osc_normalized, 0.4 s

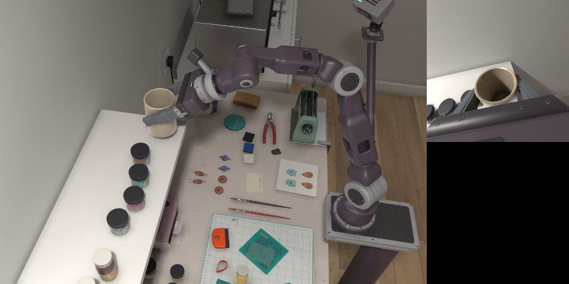R 676 10 581, 84 1 -55, 1 -100 0, 73. Camera 428 709 1304, 9 -65 -76, -99 -16 2

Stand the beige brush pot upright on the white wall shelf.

[0.006, 0.005, -0.019, -0.002, -0.001, 0.005, -0.15]
